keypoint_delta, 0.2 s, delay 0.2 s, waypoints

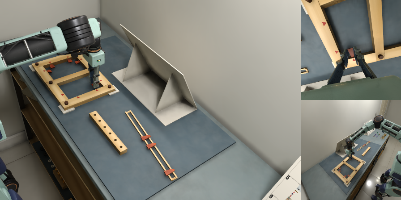R -167 937 1105, 0 100 0, -59 0 81, 20. Base. Camera 974, 7 68 73, 99 -10 0

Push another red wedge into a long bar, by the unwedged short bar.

R506500504497500504503500496 B501500500
